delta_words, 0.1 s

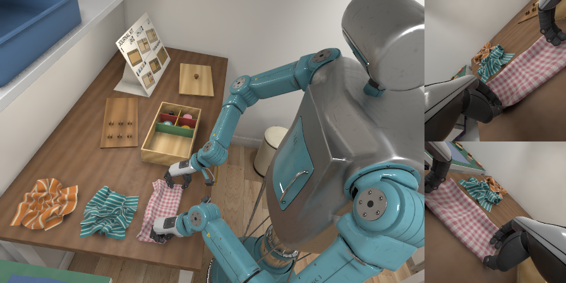R -13 829 592, -3 100 1, -99 -3 10, 27, tips 15 26 125, 21 68 125, 4 67 125. L -33 838 393, 0 100 1, 99 0 -10, 0, tips 15 -44 122, 20 -56 124, 4 -54 123. Base. Camera 853, 10 70 71, 99 -14 0

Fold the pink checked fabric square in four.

R down 5 near 1 tipleft 1 open 1t500501500i500500500m500500500 L down 1 open 1t503481491i499515494m500503498
